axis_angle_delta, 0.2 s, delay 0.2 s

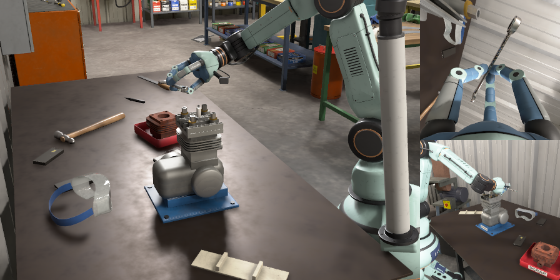R 518 82 311, 53 81 -27, 32 11 94, 0, tips 0 -12 146, 6 3 146, -5 4 145. Base. Camera -22 1242 711, 32 -86 -41, -94 -34 0

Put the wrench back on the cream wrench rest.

position: -4.7 4.9 1.2; rotation: -0.94 0.33 0.10 28.2; gripper: 0.1; thumb: 0.0 1.3 -0.7; index: -1.6 -0.9 -1.1; middle: 1.5 -0.9 -1.0
base: 0.0 0.0 0.0
